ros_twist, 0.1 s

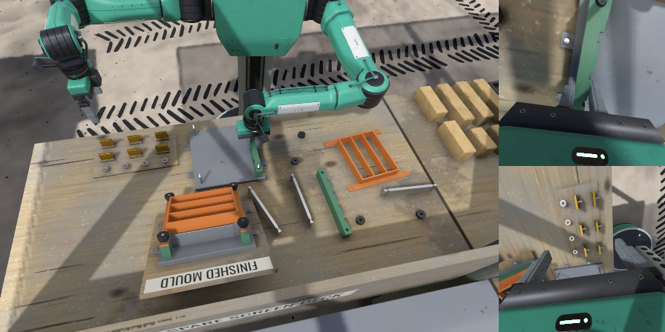R 539 -497 276, 0 0 -100, -98 -18 0, 110. L 517 -27 45, 1 0 -100, 18 -98 0, 22. Base. Camera 1188 -58 953, -54 2 -84, 1 100 1

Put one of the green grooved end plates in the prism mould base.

right_twist: {linear: {x: 0.000, y: 0.000, z: 0.000}, angular: {x: 0.00, y: 0.00, z: 0.00}}
right_gripper: {position: 0.110}
left_twist: {linear: {x: 0.000, y: 0.000, z: 0.000}, angular: {x: 0.00, y: 0.00, z: 0.00}}
left_gripper: {position: 0.000}
cmd_vel: {linear: {x: 0.000, y: 0.000}, angular: {z: 0.00}}
